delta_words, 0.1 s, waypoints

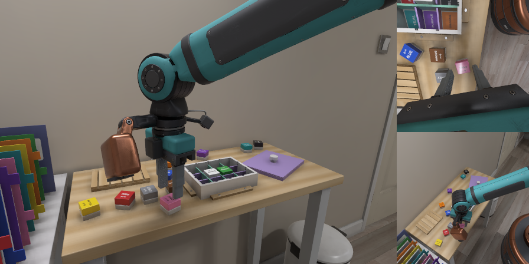R -56 238 426, 0 100 0, 65 0 -76, 45. Camera 294, 0 27 96, 100 -1 0

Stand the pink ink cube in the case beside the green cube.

R left 1 down 3 tipaway 0
